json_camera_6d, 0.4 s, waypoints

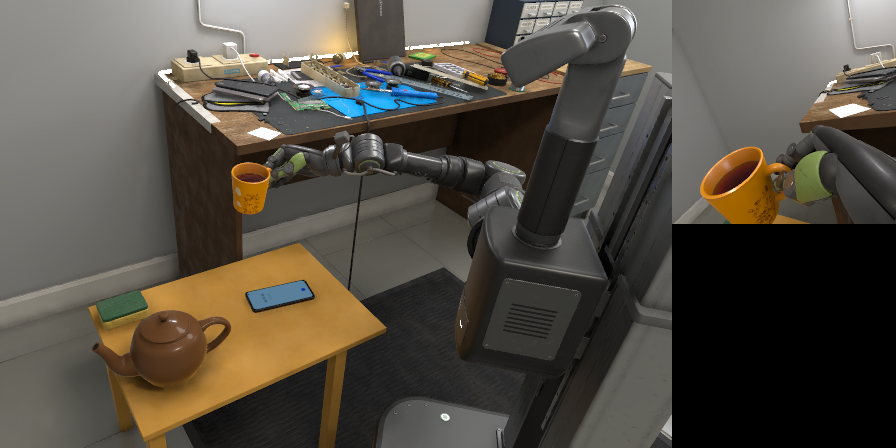R -142 -99 1097, -76 61 -20, -60 -56 58, 0, tips 15 44 112, 26 58 112, 6 61 114, -11 55 111, -28 57 99. Camera 824, 8 -84 -53
{"arm": {"position": [-0.142, -0.099, 1.097], "rotation": [-0.242, -0.560, -0.792, -0.599, -0.556, 0.576], "gripper": 0.000, "thumb": [0.015, 0.044, 0.112], "index": [0.026, 0.058, 0.112], "middle": [0.006, 0.061, 0.114], "ring": [-0.011, 0.055, 0.111], "little": [-0.028, 0.057, 0.099]}}

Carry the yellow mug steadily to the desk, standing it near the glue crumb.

{"arm": {"position": [-0.102, -0.182, 1.079], "rotation": [-0.232, -0.565, -0.792, -0.610, -0.549, 0.571], "gripper": 0.000, "thumb": [0.023, 0.074, 0.095], "index": [0.024, 0.048, 0.109], "middle": [0.006, 0.048, 0.108], "ring": [-0.012, 0.049, 0.109], "little": [-0.028, 0.057, 0.099]}}
